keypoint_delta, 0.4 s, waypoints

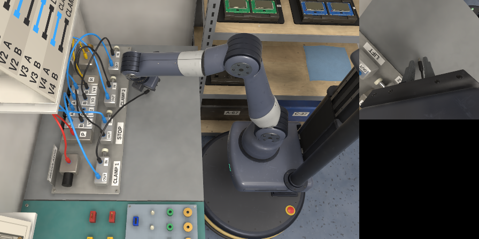R -77 1025 702, 15 94 30, 89 0 -45, 23. Base. Camera 1073, 3 88 48, 100 -4 0

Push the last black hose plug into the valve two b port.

R494518490498499500498500502 B500500500
